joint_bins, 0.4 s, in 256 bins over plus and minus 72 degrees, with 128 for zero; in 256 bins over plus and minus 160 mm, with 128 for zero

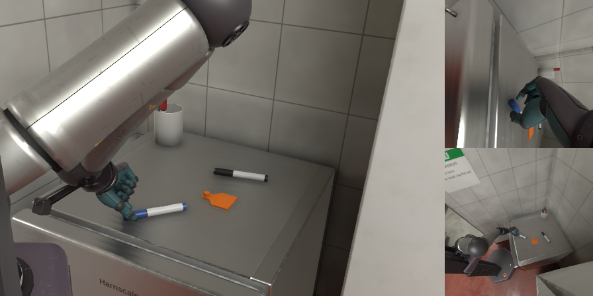R joints 76 58 49 131 24 -50 -101, 421 -236 22, 3 -56 -83, 100 6 0, 15, tips 15 25 124, 15 67 125, 6 43 73, -10 40 65, -21 39 59. Torso joints 719. Camera -390 -108 543, 84 -34 -42, -34 -94 6

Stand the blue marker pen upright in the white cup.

128 129 128 128 128 127 127 51 129 127 128 128 129 129 128 128 128 128 128 128 128 128 128 128
